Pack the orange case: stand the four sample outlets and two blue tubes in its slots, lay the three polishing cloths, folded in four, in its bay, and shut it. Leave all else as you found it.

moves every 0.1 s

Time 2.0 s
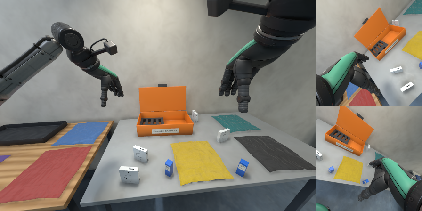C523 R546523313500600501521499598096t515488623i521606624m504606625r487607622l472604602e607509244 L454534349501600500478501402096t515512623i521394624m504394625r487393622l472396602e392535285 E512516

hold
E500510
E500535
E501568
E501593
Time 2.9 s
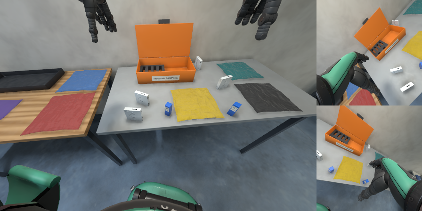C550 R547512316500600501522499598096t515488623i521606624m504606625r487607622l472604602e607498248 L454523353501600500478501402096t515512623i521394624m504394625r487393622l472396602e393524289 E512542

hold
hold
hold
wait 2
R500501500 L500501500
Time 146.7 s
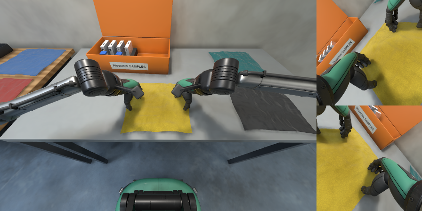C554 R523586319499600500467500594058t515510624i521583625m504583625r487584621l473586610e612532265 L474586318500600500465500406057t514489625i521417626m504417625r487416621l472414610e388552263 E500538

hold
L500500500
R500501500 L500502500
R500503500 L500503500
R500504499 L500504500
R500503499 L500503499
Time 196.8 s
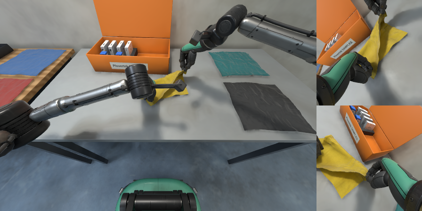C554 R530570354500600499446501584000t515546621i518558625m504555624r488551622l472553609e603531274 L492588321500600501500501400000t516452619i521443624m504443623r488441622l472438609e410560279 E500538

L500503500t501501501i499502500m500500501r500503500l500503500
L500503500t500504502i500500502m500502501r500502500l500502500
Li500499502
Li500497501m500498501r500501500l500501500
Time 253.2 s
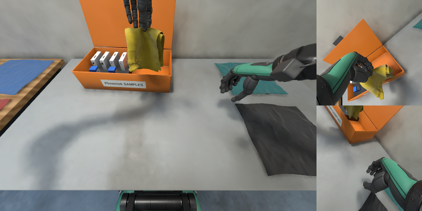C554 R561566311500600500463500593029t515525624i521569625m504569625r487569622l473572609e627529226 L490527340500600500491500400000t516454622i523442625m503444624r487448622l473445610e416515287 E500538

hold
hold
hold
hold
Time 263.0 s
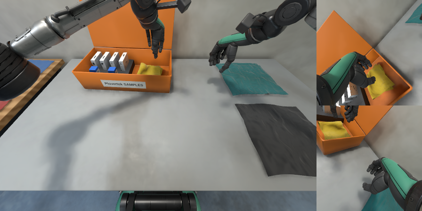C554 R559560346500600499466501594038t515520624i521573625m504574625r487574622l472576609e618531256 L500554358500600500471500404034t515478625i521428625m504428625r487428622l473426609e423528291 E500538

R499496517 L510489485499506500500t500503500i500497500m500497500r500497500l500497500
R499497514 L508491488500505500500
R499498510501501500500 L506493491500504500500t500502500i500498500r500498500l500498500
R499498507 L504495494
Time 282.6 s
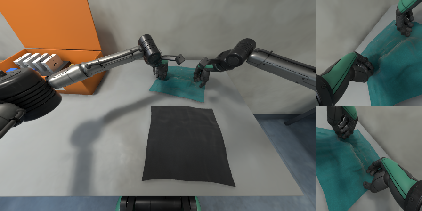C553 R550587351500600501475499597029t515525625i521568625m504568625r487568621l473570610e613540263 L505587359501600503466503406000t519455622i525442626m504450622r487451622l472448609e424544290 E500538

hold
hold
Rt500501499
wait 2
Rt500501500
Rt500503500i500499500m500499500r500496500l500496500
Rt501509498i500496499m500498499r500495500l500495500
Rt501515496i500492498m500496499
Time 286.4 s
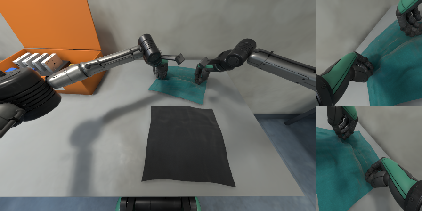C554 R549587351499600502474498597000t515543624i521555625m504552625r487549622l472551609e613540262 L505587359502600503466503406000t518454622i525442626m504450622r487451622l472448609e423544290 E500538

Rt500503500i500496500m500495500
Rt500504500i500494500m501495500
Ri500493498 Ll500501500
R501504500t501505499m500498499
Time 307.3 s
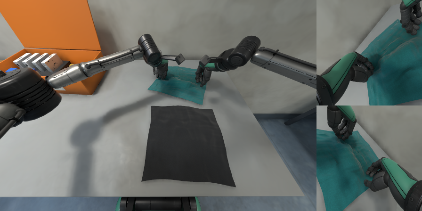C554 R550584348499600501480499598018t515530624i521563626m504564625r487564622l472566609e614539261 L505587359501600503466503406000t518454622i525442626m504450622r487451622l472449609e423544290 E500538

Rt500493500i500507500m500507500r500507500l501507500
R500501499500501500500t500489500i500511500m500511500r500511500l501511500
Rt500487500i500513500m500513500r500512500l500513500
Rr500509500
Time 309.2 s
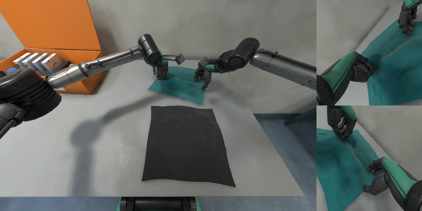C554 R550585347500600501481499598048t515516624i521578626m504578625r487579622l472581609e614540260 L505587359502600503466503406000t518454622i525442626m504450622r487451622l472449609e423544290 E500538

R500504500
R500504500
R500504500
R500504500
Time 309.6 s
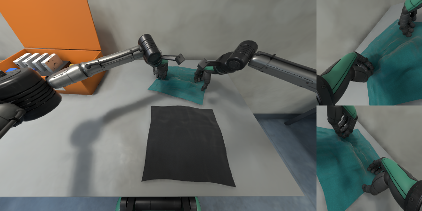C554 R550587347500600501481499598048t515516624i521578626m504578625r487579622l472581609e614540260 L505587359502600503466503406000t518454622i525442626m504450622r487451622l472449609e423544290 E500538

R500505500
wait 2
Rt501500500
Ri500501500
R500505499m501500501
hold
Rm501501501
Ri500501500
Rt501505500i500498500m500499500r500495500l500495500
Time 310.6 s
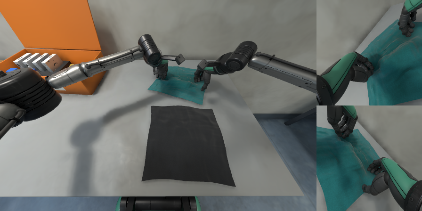C554 R550587348500600502481498598048t515515624i521578625m504578625r487579622l472581609e614540261 L505587359502600503466503406000t518454622i525442626m504450622r487451622l472449609e423544290 E500538

Rt501515498i500492499m500496499r500493500l500494500
Rt502524495i500487498m500493498
Rt502524495i500487498m500493499r500496500l500496500
Rt501514497i500490499m500494500r500495500l500495500
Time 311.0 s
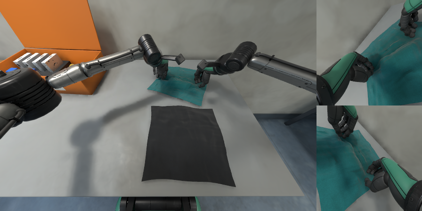C554 R550587347499600502481498598014t517539620i521567624m504570624r487572622l472574609e614540260 L506587359502600503466503406000t518454622i525442626m504450622r487451622l472449609e423544290 E500538

Rt499483504i500507502m500503502r500503500l500502500
R500500500500500500500i500511502m499506502 L500500500
Ri500513502m499507502
Rt499492501i500510501m499505501
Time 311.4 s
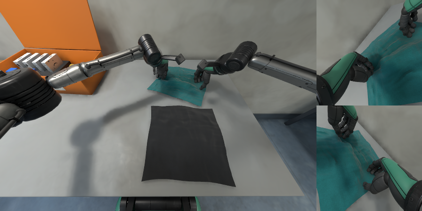C554 R550587347499600502481498598036t515523624i521574626m504574625r487575622l472576610e614540260 L506587359501600503466503406000t518454622i525442626m504450622r487451622l472449609e423544290 E500538

Rt499495501m500504501
Rt499495500
Rt500494500i500503500
Rt500495500i500502500
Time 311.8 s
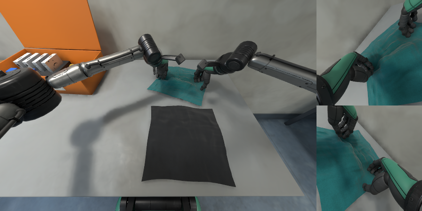C554 R550587347499600502481498598044t515518624i521578626m504576626r487575622l472576609e614540260 L506587359501600503466503406000t518454622i525442626m504450622r487451622l472449609e423544290 E500538

Ri499500500m500501500
Ri500499500
Rt500500501i500498500
R500503500
R500504500i500498499
Rt500501500i500498500m500499500
Rm500498500
Rt500502500
hold
Rt501502500m500499500
Rt501503500i500499500
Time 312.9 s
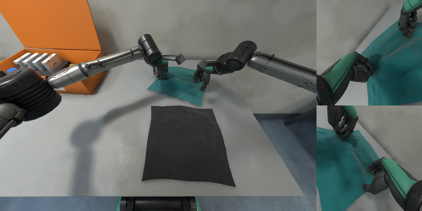C554 R549587348499600501481498598041t515518625i521574626m504574625r487575622l472576609e614540261 L506587359501600503466503406000t518454622i525442626m504450622r487451622l472449609e423544290 E500538

hold
hold
Rt501503499
Ri501500499
Rt501503499
hold
R501504499
hold
R501505500t501500501i499500501
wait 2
Rm500501500
Rt500499501
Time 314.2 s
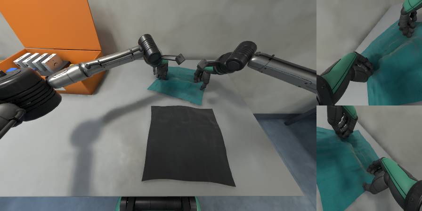C554 R550587348499600502481498598039t515521625i521574626m504575625r487575622l472576609e614540261 L506587359501600503466503406000t518454622i525442626m504450622r487451622l472449609e423544290 E500538

R501504499
hold
Rt500498500
Rt500497500
hold
hold
Rt500496500
hold
R500505500t499496500i501500499
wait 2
R501504499
hold
Ri499500501
R501505499
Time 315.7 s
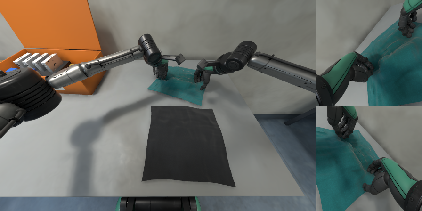C554 R549587348499600502481498598041t515519624i521574625m504575625r487575622l472576609e614540261 L506587359501600503466503406000t518454622i525442626m504450622r487451622l472449609e423544290 E500538

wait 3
R501504499
Rt500499501
R501505499
hold
R501505500
hold
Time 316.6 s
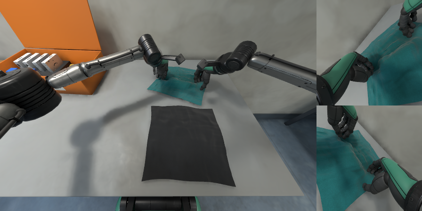C554 R549587348499600502481498598040t515519625i521574626m504575625r487575622l472576609e614540261 L506587359501600503466503406000t518454622i525442626m504450622r487451622l472449609e424544290 E500538

Rt501498500
R501504499
hold
Ri501501499
hold
R501505500
hold
Ri499500501
R500504499
hold
Rt500499501i500499500
R501505499
hold
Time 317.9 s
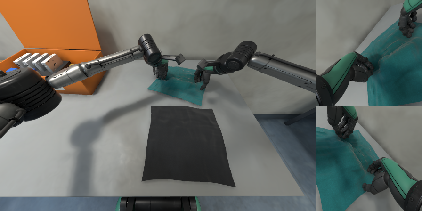C554 R550587348499600502481498598040t515519625i521574626m504575625r487575622l472576609e614540261 L506587359501600503466503406000t518454622i525442626m504450622r487451622l472449609e423544290 E500538

hold
R501505500t500499500
hold
hold
R501504499
hold
Rt500499500
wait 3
R500505500
hold
Rt500499500
hold
R501504499
hold
hold
R501505500
Rm500499500
Ri501501500
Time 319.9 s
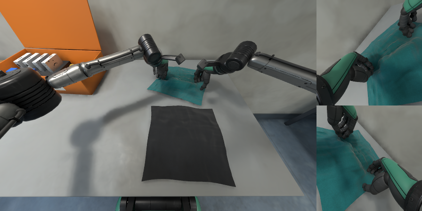C554 R550587348499600502481498598040t515519624i522574625m504574625r487575622l472576609e614541261 L506587359501600503466503406000t518454622i525442626m504450622r487451622l472449609e423544290 E500538

hold
R501504499
hold
hold
hold
R500505500
Ri499500499
Rt500500501i499500500m500501501
R501504499
hold
hold
Rm500501500
hold
Rt500500499
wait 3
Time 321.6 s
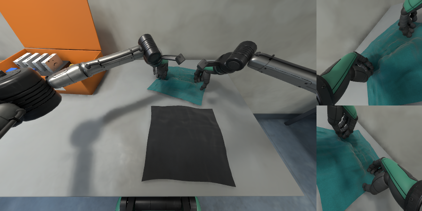C554 R550587348499600502481498598040t515519624i521575625m504574625r487575622l472576609e614541261 L506587359501600503466503406000t518454622i525442626m504450622r487451622l472449609e423544290 E500538

hold
hold
R501505500
hold
Ri501500500
Rt499500501
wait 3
Ri499500500
R501505500
R501504500
hold
hold
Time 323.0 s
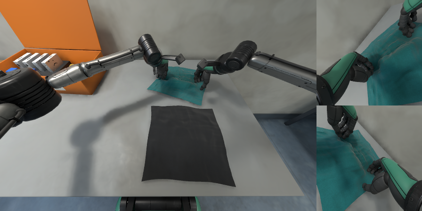C554 R550587348499600501481498598040t515519625i521574625m504575625r487575622l472576609e614541261 L506587359501600503466503406000t518454622i525442626m504450622r487451622l472449609e423544290 E500538

hold
R501505499
Rm500500499
hold
R501504500
Rt500500499
Rm500500501
R501505500
hold
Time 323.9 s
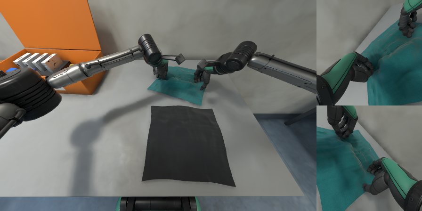C554 R550587348499600502481498598040t515519624i521574625m504574625r487575622l472576609e614541261 L506587359501600503466503406000t518454622i525442626m504450622r487451622l472449609e423544290 E500538

hold
hold
hold
Rt500501501i501501500
hold
hold
hold
hold
Ri499499500
hold
R501504499
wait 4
R500505500t499499500
hold
hold
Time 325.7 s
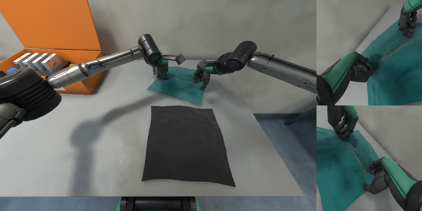C554 R549587348499600502481498598040t515519624i521574625m504574625r487575622l472576609e614541261 L506587359501600503466503406000t518454622i525442626m504450622r487451622l472449609e423544290 E500538

R501504500
hold
hold
R501505499
Rt501500500
hold
R501504500
hold
R501505500
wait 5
R500504499
hold
hold
R501505500
Rt500499501
Rm500501500
hold
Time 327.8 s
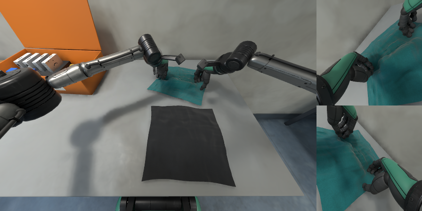C554 R550587348499600502481498598040t515519625i521574625m504575625r487575622l472576609e614541261 L506587359501600503466503406000t518454622i525442626m504450622r487451622l472449609e424544290 E500538

R501504499
hold
Rm500499500
R500505500t500499500
hold
hold
R501504499
hold
Rt500499500
hold
R501505500
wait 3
Rt500499500
Rm500501500
R501504499
hold
hold
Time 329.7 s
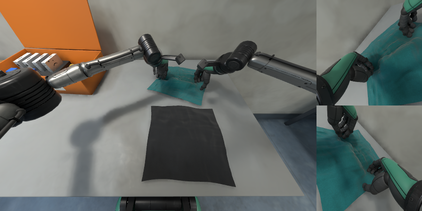C554 R549587348499600502481498598040t515519624i521574625m504575625r487575622l472576609e614541261 L506587359501600503466503406000t518454622i525442626m504450622r487451622l472449609e423544290 E500538

hold
R500505500
hold
hold
R501505499
hold
R501504499
Ri501501500
hold
hold
R501505500t500500501m500500501
hold
hold
R501505499
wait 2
Rt500499500
hold
Rt500499499
R501504499m500500499
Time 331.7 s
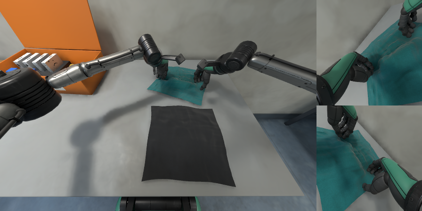C554 R550587348499600502481498598040t515519625i522575625m504574626r487575622l472576609e614541261 L506587359501600503466503406000t518454622i525442626m504450622r487451622l472449609e423544290 E500538

hold
R501504500
R500504500i499499500
hold
R501505499
R501505499t500500501
hold
Rt500500501
hold
R501505500
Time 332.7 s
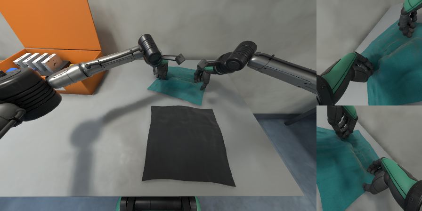C554 R550587348499600501481498598040t515519624i521574625m504574625r487575622l472576609e614541261 L506587359501600503466503406000t518454622i525442626m504450622r487451622l472449609e423544290 E500538

hold
R501504500
hold
hold
hold
hold
R500505499
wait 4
R501504500
hold
hold
R501505499
hold
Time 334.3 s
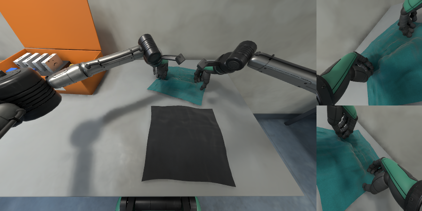C554 R550587348499600501481498598040t515519625i521574625m504574625r487575622l472576609e614541261 L506587359501600503466503406000t518454622i525442626m504450622r487451622l472449609e423544290 E500538

hold
hold
R501504500
hold
hold
Rt500499499
R500505499
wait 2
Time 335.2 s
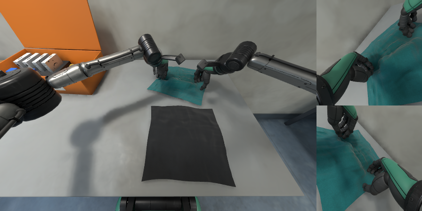C554 R550587348499600502481498598040t515519624i521574625m504574625r487575622l472576609e614541261 L506587359501600503466503406000t518454622i525442626m504450622r487451622l472449609e423544290 E500538

Ri501501500
Rt501500501
hold
hold
R501505500
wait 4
R500504499t500500501
hold
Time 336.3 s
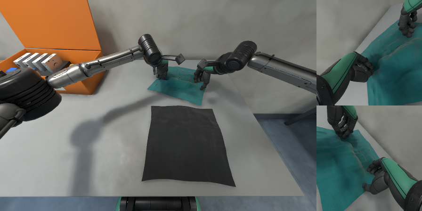C554 R550587348499600501481498598040t515519624i521575625m504574625r487575622l472576609e614541261 L506587359501600503466503406000t518454622i525442626m504450622r487451622l472449609e423544290 E500538

Rt500499501
R501505500
hold
hold
Rt500499500
R501504499
hold
Rt500499500
hold
hold
R500504500
hold
hold
R501505499
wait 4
Rt500499499
hold
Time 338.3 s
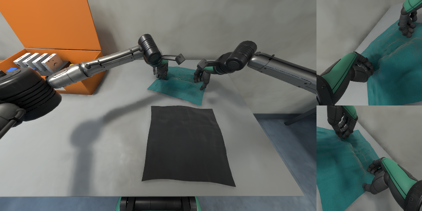C554 R550587348499600501481498598040t515519624i521575625m504574625r487575622l472576609e614541261 L506587359501600503466503406000t518454622i525442626m504450622r487451622l472449609e423544290 E500538

hold
hold
Rt500499501m500500501
Ri499500501
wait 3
Rm500501500
Ri500500499
hold
hold
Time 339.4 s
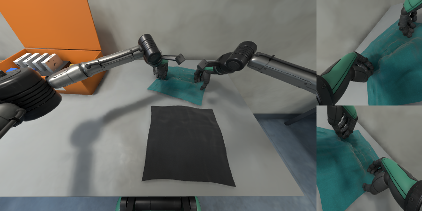C554 R550587348499600502481498598040t515519624i521574625m504574625r487575622l472576609e614541261 L506587359501600503466503406000t518454622i525442626m504450622r487451622l472449609e423544290 E500538

Rt500499501
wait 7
R501504500
hold
Rt500498500
R500505499
hold
hold
Rt500499500
hold
hold
hold
Rt500499500m500499500
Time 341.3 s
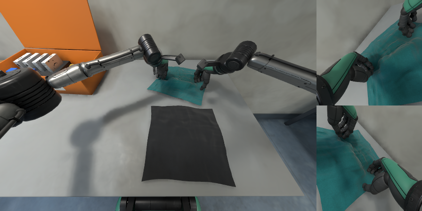C554 R549587348499600502481498598040t515519624i521574625m504574625r487575622l472576609e614541261 L506587359501600503466503406000t518454622i525442626m504450622r487451622l472449609e423544290 E500538

hold
hold
hold
hold
hold
hold
Rm500501500
hold
R501505499
hold
Rt501500500
hold
hold
hold
hold
Rt501499501
hold
hold
hold
hold
R500504500
hold
hold
R501505499t500499500
hold
hold
hold
hold
hold
Rm500499500
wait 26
Rt500500501
hold
Rm500501500
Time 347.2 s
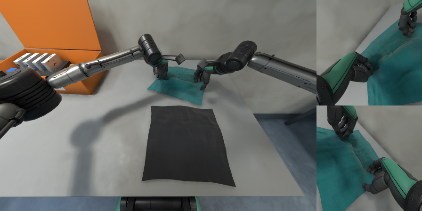C554 R550587348499600501481498598039t515520625i521574625m504574625r487575622l472576609e614541261 L506587359501600503466503406000t518454622i525442626m504450622r487451622l472449609e423544290 E500538

hold
R501504500t500502500i500501500m500499500r500499500
Rt500508499i500495500m500494500r500494500l500495500
Rt500513499i500489500m500488500r500488500l500489500
Rt500513499m500488500r500488500l501489500
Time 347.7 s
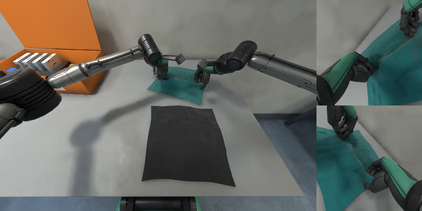C554 R550587348499600501481499598024t515528624i521567625m504566625r487567622l472569610e614541261 L506587359501600503466503406000t518454622i525442626m504450622r487451622l472449609e423544290 E500538

R500504500t500511500i500489500m500488500r500488500l501488500
Rt500503500i500491500m500495500r500494500l500494500
R500505499t500503500i500496500m500496500r500496500l500495500
Rt501500500i500501500m500499500r500497500l500496500
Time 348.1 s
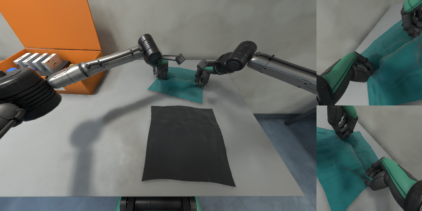C554 R549587348499600502481498598009t514534624i521558625m504558625r487558622l472560610e614541261 L506587359501600503466503406000t518454622i525442626m504450622r487451622l472449609e423544290 E500538

Rt502514496i500495498m500496499r500495500l500495500
Rt504526489i499487495m500493497
R501504500t504531485i499483493m500491496
Rr500498500l500498500
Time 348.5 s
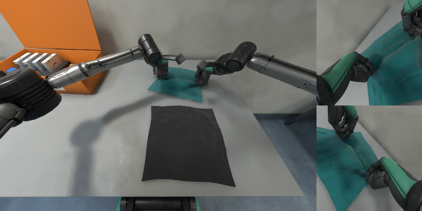C554 R549587348499600502481498598000t515543622i520556624m504554624r487554622l472556610e614541260 L506587359501600503466503406000t518454622i525442626m504450622r487451622l472449609e423544290 E500538

R501504500m501493497
Rt504525487i500484494m501493497
Rr500499500l500499499
R501505499t504526487m500492497r500499500
Ri498484493r500498500l500499500
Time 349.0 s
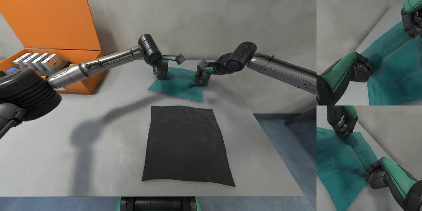C554 R550587348499600502481497598000t516544622i523555624m504553624r487552622l472553609e614541260 L506587359501600503466503406000t518454622i525442626m504450622r487451622l472449609e423544290 E500538

R500505499t503526486l500499500
Ri497483493m501492496l500498500
Rt503526486
hold
Rr500499500
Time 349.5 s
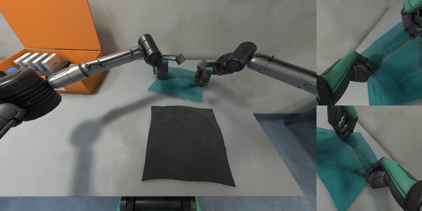C554 R549587348499600502481497598000t515544622i522555625m503552624r487550622l472552609e614541261 L506587359501600503466503406000t518454622i525442626m504450622r487451622l472449609e424544290 E500538

hold
hold
R501503500 L500499501
R501501500 L500497501
R501497501499499499500 L501493501
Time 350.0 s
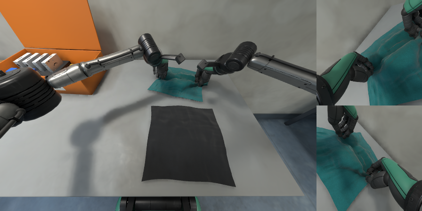C554 R549587348499600502481498598000t515544622i522556625m503552624r487549622l472551609e614541261 L505587359501600503466503406000t518454622i525442626m504450622r487451622l472449609e423544290 E500538

R501492502 L501490500499500500500
R500486503499499500500i498482492 L501486500
R499484502499499500500 L500485500499499501500
R499483503499498500500 L500484501499499501500i495521491
